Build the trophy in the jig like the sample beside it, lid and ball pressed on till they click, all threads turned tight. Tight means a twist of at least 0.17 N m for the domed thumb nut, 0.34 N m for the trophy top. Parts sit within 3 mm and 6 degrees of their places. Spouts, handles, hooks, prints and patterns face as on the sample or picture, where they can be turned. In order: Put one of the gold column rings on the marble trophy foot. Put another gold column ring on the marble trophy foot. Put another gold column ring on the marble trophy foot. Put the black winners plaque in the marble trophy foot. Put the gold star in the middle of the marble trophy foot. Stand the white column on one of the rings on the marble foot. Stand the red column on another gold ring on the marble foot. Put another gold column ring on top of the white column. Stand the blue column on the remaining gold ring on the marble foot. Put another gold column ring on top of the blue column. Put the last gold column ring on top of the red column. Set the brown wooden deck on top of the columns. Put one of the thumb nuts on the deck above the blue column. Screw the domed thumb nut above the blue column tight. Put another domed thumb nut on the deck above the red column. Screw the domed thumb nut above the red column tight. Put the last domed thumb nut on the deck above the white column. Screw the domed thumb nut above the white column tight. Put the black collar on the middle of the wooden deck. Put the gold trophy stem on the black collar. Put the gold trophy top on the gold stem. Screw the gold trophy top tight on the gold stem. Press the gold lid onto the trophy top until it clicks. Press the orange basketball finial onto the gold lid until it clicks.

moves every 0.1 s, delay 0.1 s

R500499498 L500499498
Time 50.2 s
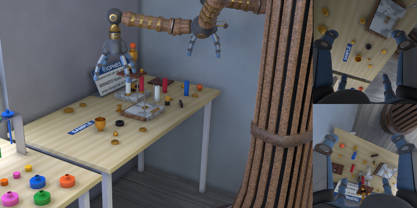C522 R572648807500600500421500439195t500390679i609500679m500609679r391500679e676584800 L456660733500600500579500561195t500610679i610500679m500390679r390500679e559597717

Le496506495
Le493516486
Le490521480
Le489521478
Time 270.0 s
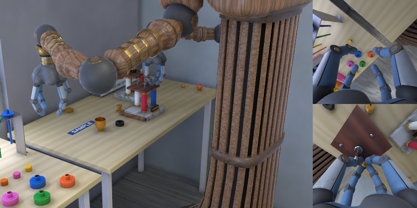C522 R503681767500600500558500582014t500482677i516499676m503516677r481504678e597624809 L407657612500600500563500578069t500545679i544500679m500456679r456500679e466596526

R501499500500507500500i482506489r525488484
R501499500500506500500
Rm489480487r525487483
R501499499501502501500
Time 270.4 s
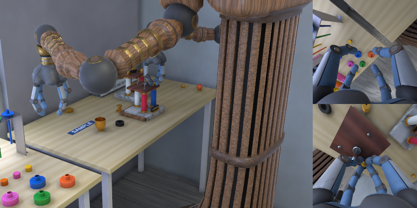C522 R503681767500600500564500577016t500481678i516501676m503517677r480503679e597625809 L407657612500600500563500578069t500545679i544500679m500456679r456500679e466596526

hold
R501499500500501500500t501517490i483505490m488480487r527486483
hold
Rt500513493i487504493m496485491r522494488
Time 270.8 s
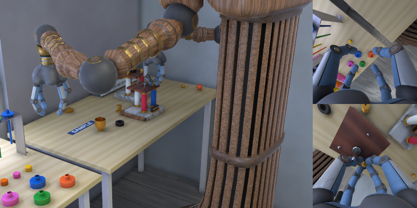C522 R503681767500600500564500577016t500481678i516501676m502517677r480503678e597625809 L407657612500600500563500578069t500545679i544500679m500456679r456500679e466596526

Rt500505498i496501498m497495498r507496497
Rt500499500i501500500m500501500r499500500
Rt500499500
Rt500498499i501501499m499501499r499499499
Rm499501499r499499499
Ri501500500
Ri501500500r500498500
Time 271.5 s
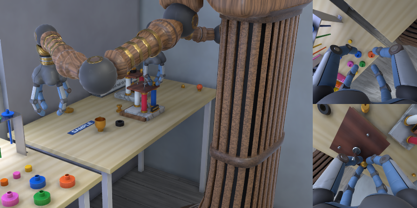C522 R503681767500600500565500576022t500478677i518501676m503520677r476504678e597625809 L407657612500600500563500578069t500545679i544500679m500456679r456500679e466596526

hold
hold
R502493500t500494501i508500501m499508501r494499500
R502485500t500490501i512500502m498511501r492498500
R501473500i511499502m498511501r492498500
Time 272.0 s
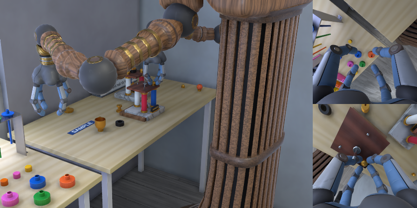C522 R503678767500600500565500576034t500472678i525501677m502526678r472502678e597624809 L407657612500600500563500578069t500545679i544500679m500456679r456500679e466596526

R501463500e491481509
R498461498500498501500i504500501m499503501e489464516
R494464496500496502500e487462515
R485474492499492504500e485477508
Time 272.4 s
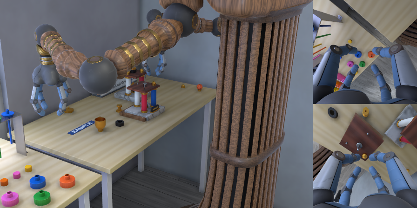C522 R501662766498600501563501578045t500468678i532500679m500532679r468501679e593611814 L407657612500600500563500578069t500545679i544500679m500456679r456500679e466596526

R477483487498488506500e483491502
R469492483497483509500e481501497
R462497480496479511500e481506495
R458500478495478512500e481507494
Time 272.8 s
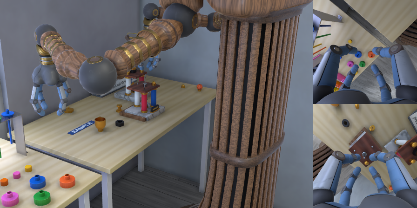C522 R487658759487599495541510590045t500468678i532500679m500532679r468501679e584610814 L407657612500600500563500578069t500545679i544500679m500456679r456500679e466596526

R457500478495477512500e480513491
R456500478494476512500e478521486
R456501477492476512500e479520486
R455501477491477511500e476514487
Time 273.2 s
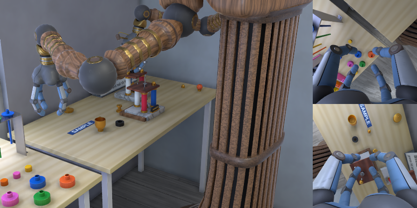C522 R467658748476595479505523597045t500468678i532500679m500532679r467501679e574616809 L407657612500600500563500578069t500545679i544500679m500456679r456500679e466596526

R455501478490477510500e472511486
R455501479489477509500e468509484
R456501479489477508500e464507481
R459503480490479507500e463506479
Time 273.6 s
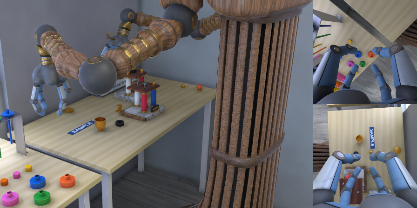C522 R447658738477587456468536588045t500468678i532500679m500532679r467501679e560619802 L407657612500600500563500578069t500545679i544500679m500456679r456500679e466596526

R465507482491482506500e465505478
R474518487493487504500e473508480
R482528491494491503500e481512481
R491534495497495502500e490515484
